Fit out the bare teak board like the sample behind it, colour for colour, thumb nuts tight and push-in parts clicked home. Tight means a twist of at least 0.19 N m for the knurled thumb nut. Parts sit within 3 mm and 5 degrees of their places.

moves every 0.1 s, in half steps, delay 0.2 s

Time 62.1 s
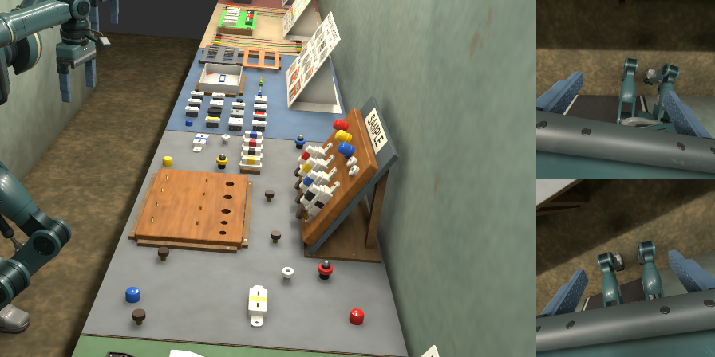C527 R394642623500600501477501403110e350598562 L394619695500600500476500403110e350579754

hold
B503499500
B509496501
B518493502
B527489503
B536485504
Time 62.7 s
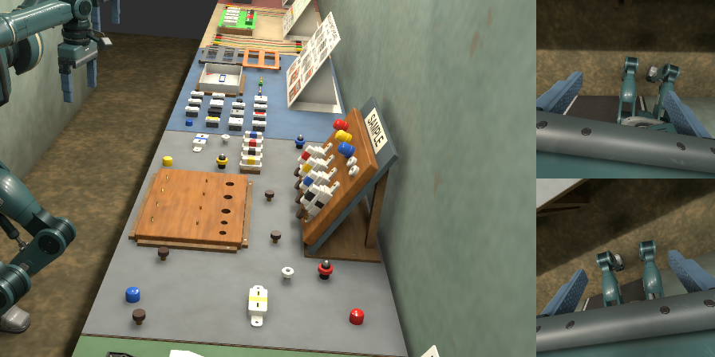C527 R396641621500600501478501403110e351598561 L396618693500600500477500403110e351579753

B543482505
B549480506
B554479506
B559477506
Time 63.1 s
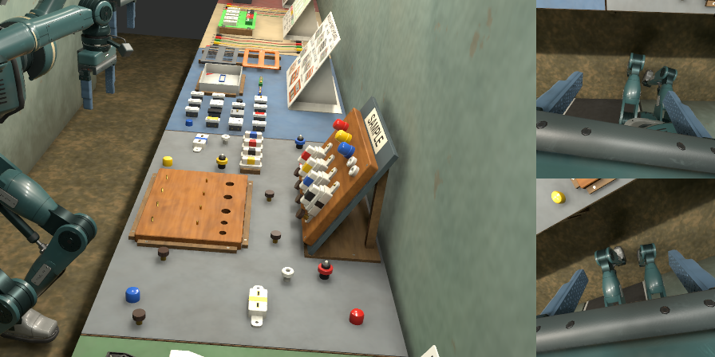C527 R412642612500600501479501402110e366598552 L410619684500600500478500402110e363579744

B561476507
B562475507
B562475507
B560476507
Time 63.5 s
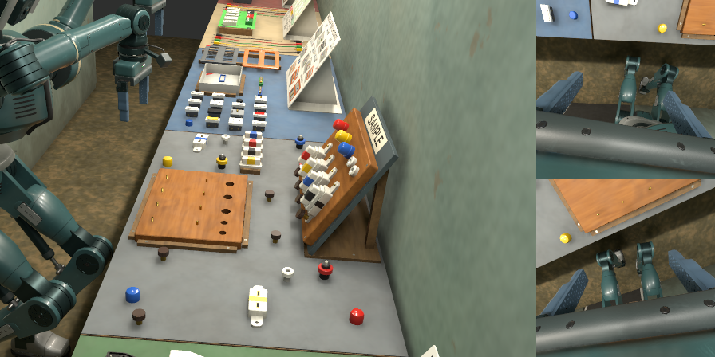C527 R436642598500600501481501402110e391598538 L433619670500600500480500402110e384579730

B557477507
B554479506
B549481505
B542483504
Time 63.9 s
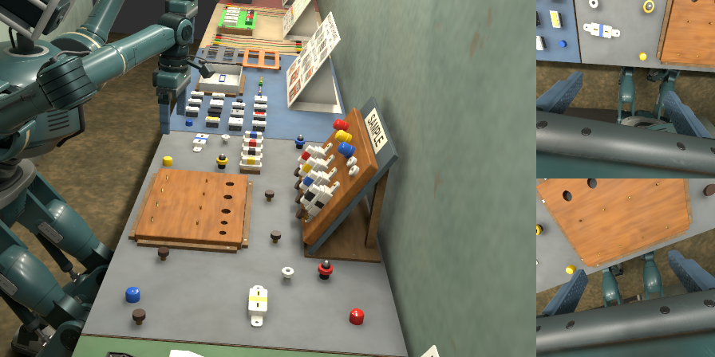C527 R461642585500600501483501401110e417598523 L456619657500600500482500402110e407579715

B534486504
B526489503
B518493502
B509497501
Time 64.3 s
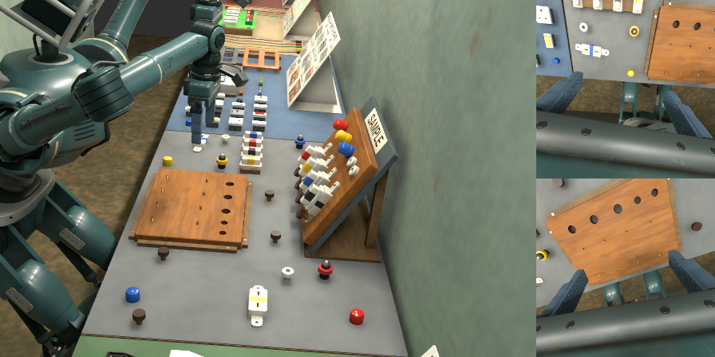C527 R478642576500600501484501401110e436598513 L472619648499600500483500401110e423579705

hold
hold
hold
hold
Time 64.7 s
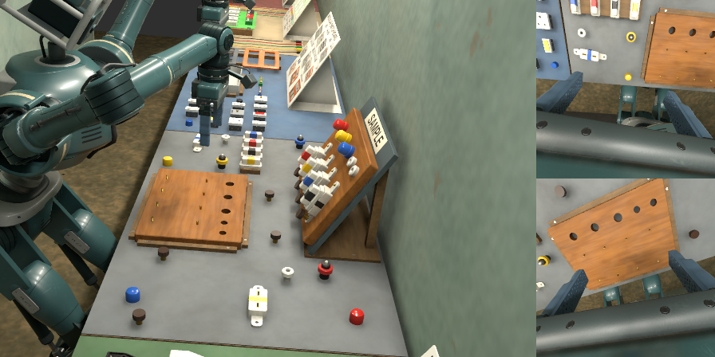C527 R481642575500600501485501401110e441598511 L475619647500600500484500401110e427579702

hold
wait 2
L501500503
L501500513501496498500
L501500524499492497500
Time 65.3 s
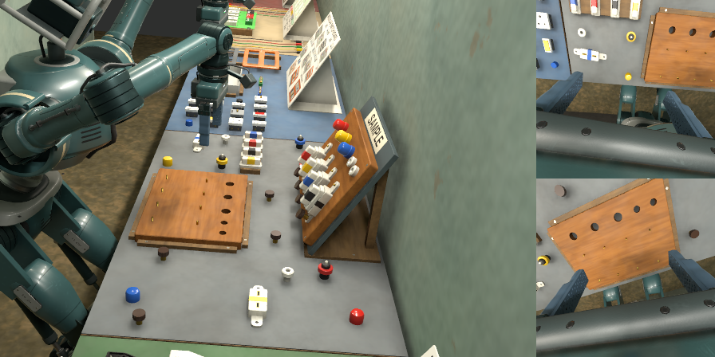C527 R481642575500600501485501401110e441598511 L475619647500600500483500401110e427579702

L501500534499490497500e479506517
L501500546501488496500e471506519
L500502555501484496500e467510528
L498506565501482496500e464516534
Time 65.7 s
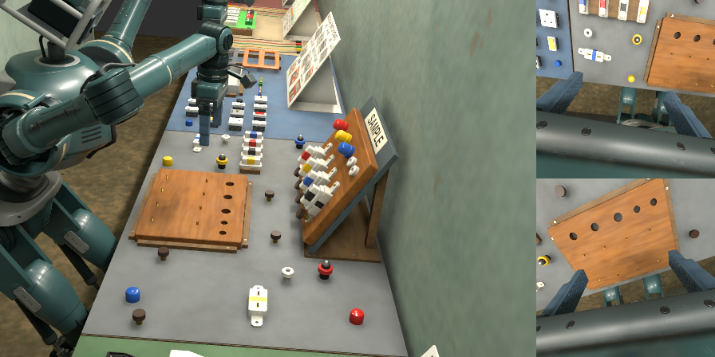C527 R481642575500600501485501401110e441598511 L475619653502600500490500401110e424580705

L496510572498482496500e460522536
L492514574497480498500e458530539
L488522576497478498500e458536542
L486530577497480498500e459542545
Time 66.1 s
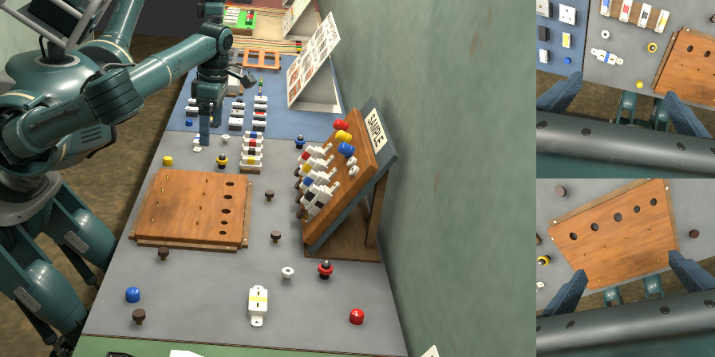C527 R481642575500600501485501401110e441598511 L474620667505600499503499400110e416584712

L483538573494482498500e461550544
L483546566492484502500e465556542
L484554557491486503500e472562539
L485560545492490504500e481566536
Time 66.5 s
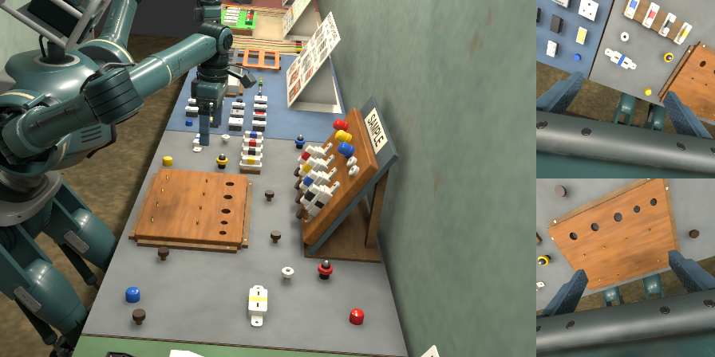C527 R481642575500600501485501401110e441598511 L471628684507600495518494402110e407594722

L486566532491494506500e489568531
L489568517491498506500e499572528
L493568503491504506500e509570523
L499568490494508506500e518570519
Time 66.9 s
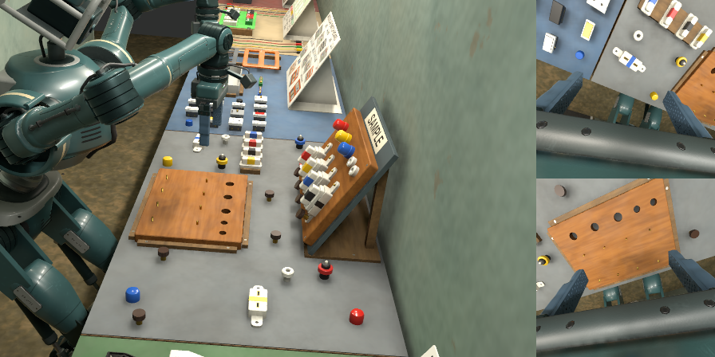C527 R481642575500600501485501401110e441598511 L468641692504599488525487404110e402609730

L502564479497510505500e527564513
L504558469497514505500e535560509
L504552462498518503500e543556504
L507546457502520501500e546546499
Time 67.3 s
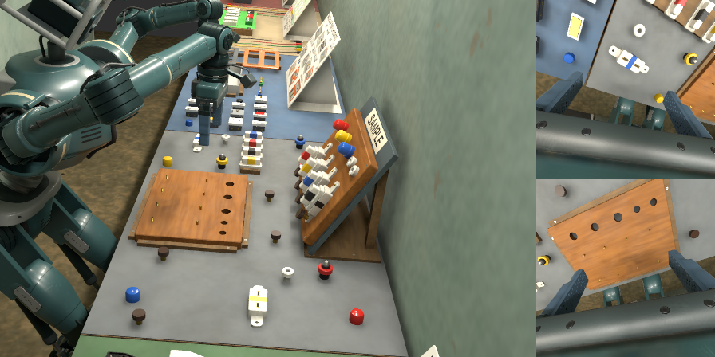C527 R481642575500600501485501401110e441598511 L468656689499599483519484403110e406624735

L508538455504520501500e549536494
L505532456506520499500e549528491
Re500500500 L506526458507520497500e547520490
L505520460509520497500e548514489
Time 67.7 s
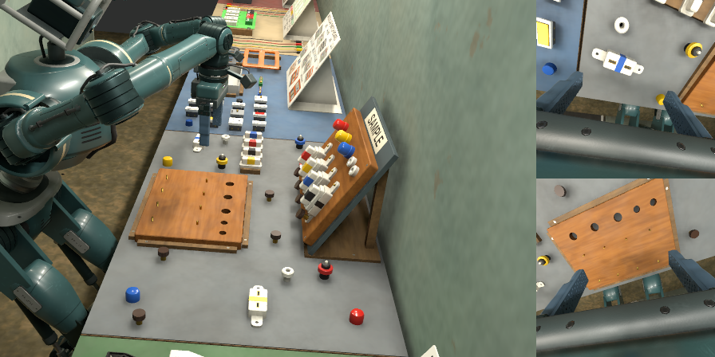C527 R481642575500600501485501401110e441598511 L469665680496599485504485401110e416635735

Re500498500 L506516461509520497500e545504486
L503514466509518497500e539502488
Re499500502 L502508475508516496500e532498488
L502508479508514496500e525498488
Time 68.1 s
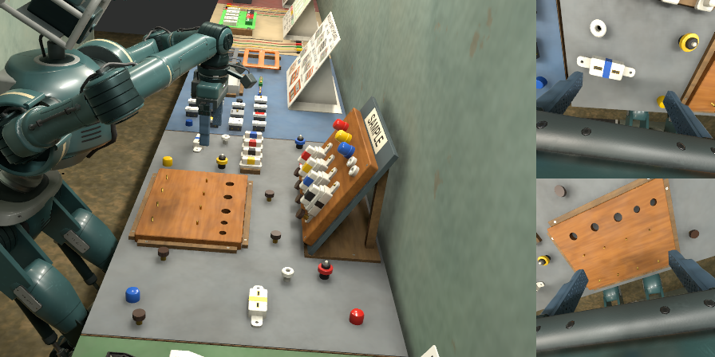C527 R481642575500600501485501401110e441598511 L470670671497600492489492401110e426638732

L502504482508510496500e524496489
Re500496500 L502504487506508499500e517494492
L501502491504506498500e509494494
hold
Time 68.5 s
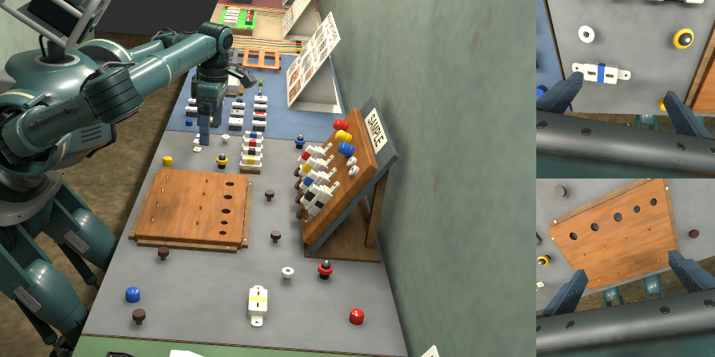C527 R481641575500600501485501401110e441598511 L470671667499600499479499402110e433637729

hold
hold
hold
R505488489500512500460 L499500504500516500460
R511476472500522500460 L498502511500536500460
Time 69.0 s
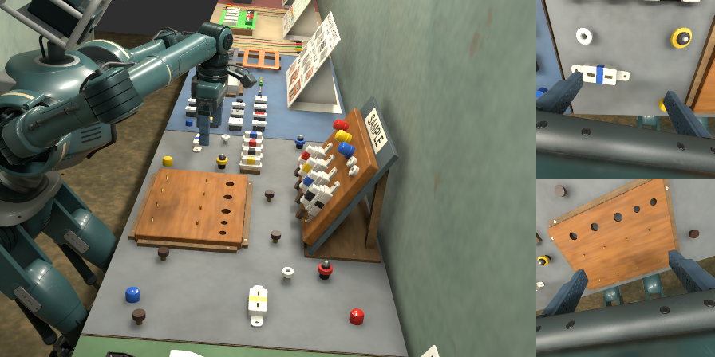C527 R481642575500600501485501401110e441598511 L470671666500600500477500403110e434637729

R519472450500530500460 L495504518500564500460
R526476431500536500460 L492508526500588500460
R532492423500538500465 L490520529500600500465
R533512421500538500500 L490534529500604500500
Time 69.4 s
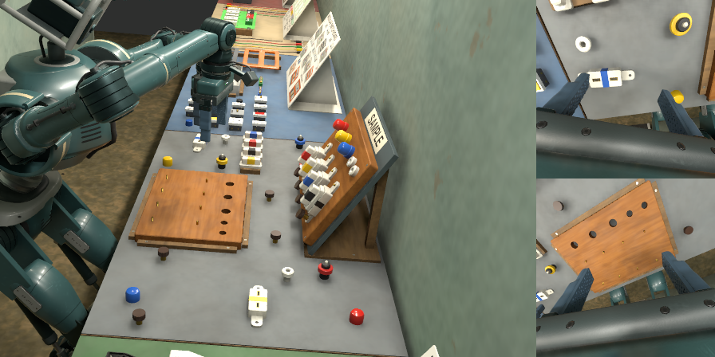C527 R483637569500600501470501404090e439597509 L470672668500600500451500413090e432637730

R533530421500536500500 L493544529500604500500
R532542418500536500500 L493546529500598500500
R532552418500538500500 L495536523500574500500
R534560419500538500500e488526471 L496522514500548500500
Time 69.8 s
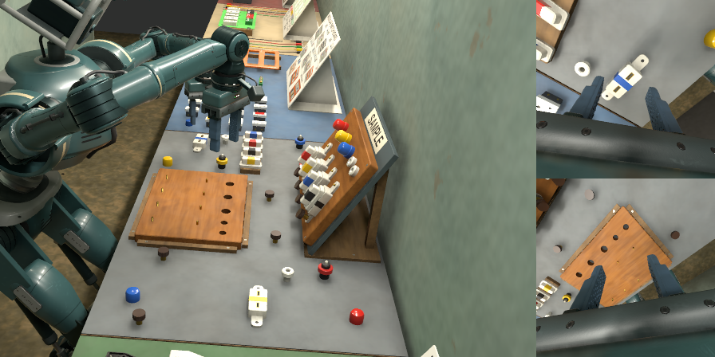C527 R491639551500600501444501417055e435600501 L468678675500600500404500472055e422637733

R534562419500536500500 L498510506500524500500
R533560421498536499500
R533560421498538499500
R532560418500538500500
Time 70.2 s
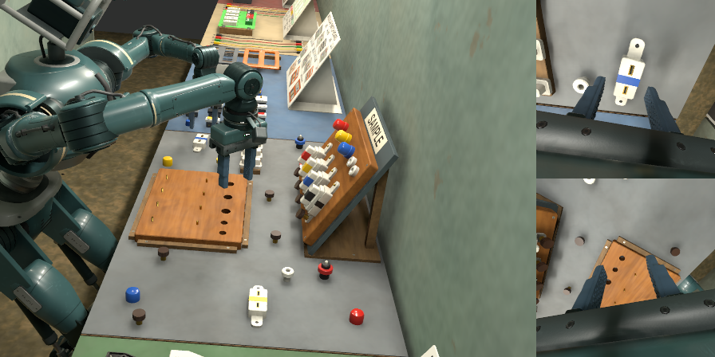C527 R498652533500600501423501436055e433607494 L467684678500600500401500512055e417637734

R532560418501536498500
R534562419501536498500
R533562421500538500500
R532560423498538499500
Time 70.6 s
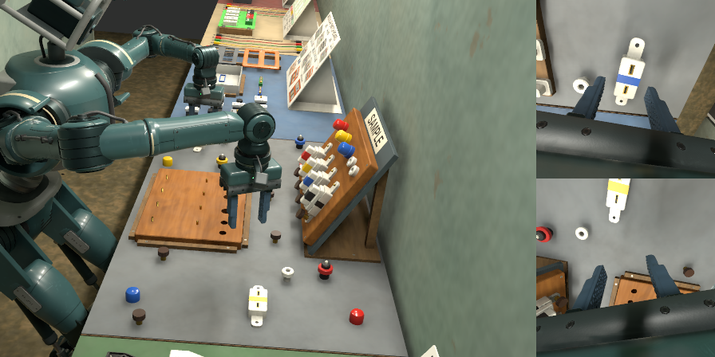C527 R505665515500600501408501461055e433614491 L467684678500600500401500512055e417637734

R530554429498536499500
R524544442500534500500
R516532465500524500500
R507520486498512499500
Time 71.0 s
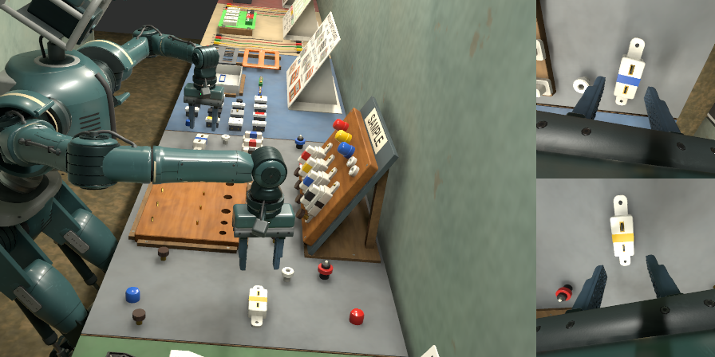C527 R512679498501600501401501489055e437622491 L467684678500600500401500512055e417637734

R502508497498504499500
hold
hold
R492518504500500500500e494498494 L495520504500504500500
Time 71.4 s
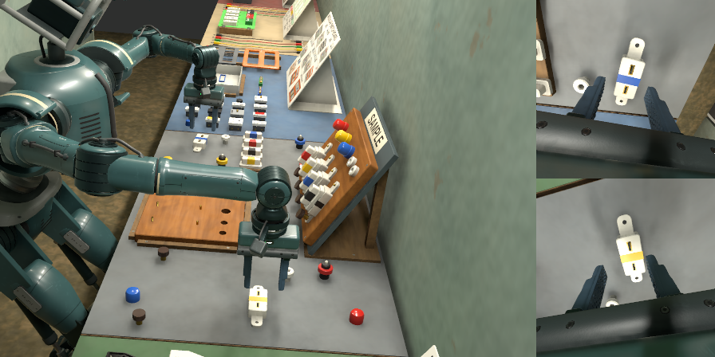C527 R515684493501600501400501501055e439625492 L467684678500600500401500512055e417637734

R486538507 L491538506500506500500
R488548507 L492544504
R495548504 L496544502
R499534502 L501532503
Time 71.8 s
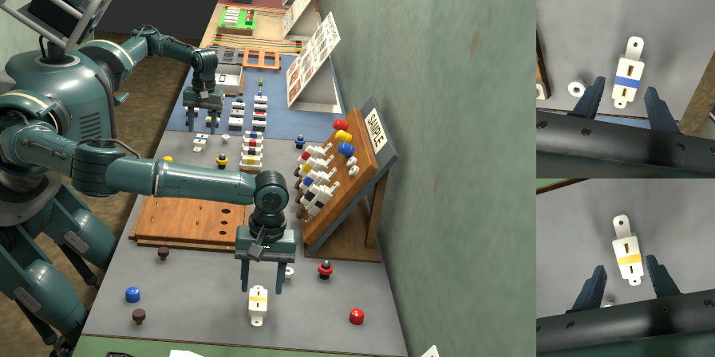C527 R513688494501600500400501501055e437625491 L466688679500600500401500514055e416637735

R500518500 L502518501
R500508500 L500508500
hold
hold
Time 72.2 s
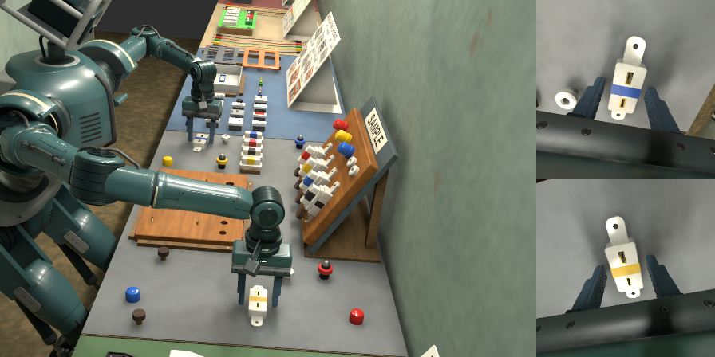C527 R512695494501600501400501501055e437628490 L466695679500600499401500514055e415637735

R500500500500502500460 L500500500501500498460
R500500500500502500460 L500500500501500498460
R500500500500500500460 L500500500500500500460
R500500500500498500460 L500500500500502500460
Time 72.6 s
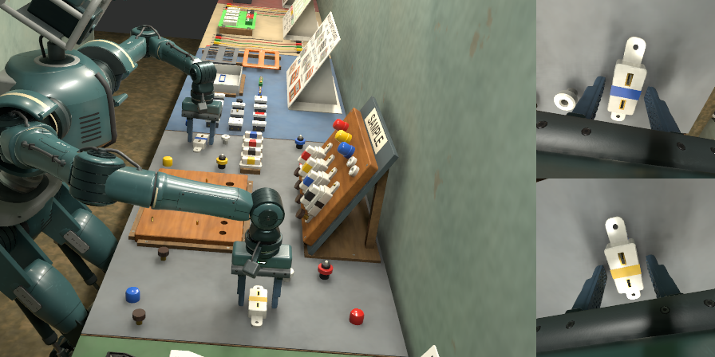C527 R512696494501600501400501501053e437628490 L466695679501600500401501514051e415637735

R500500500500500500464 L500500500500502500490
L500500500500500500490
L500500500500498500490
hold
